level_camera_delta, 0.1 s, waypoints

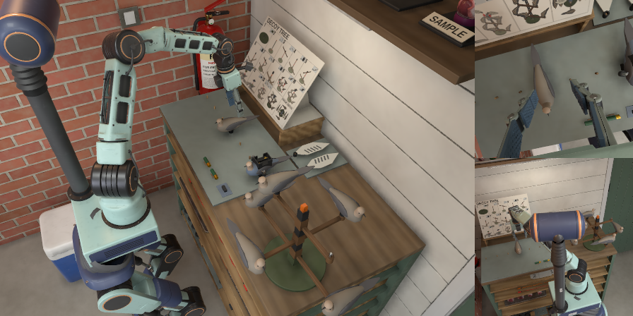R -8 920 1173, 17 98 7, 45 -2 -90, 68. Base. Camera 1092, 0 72 70, 100 0 0

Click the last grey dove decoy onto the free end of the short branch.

R490530530500499501500 B500500500
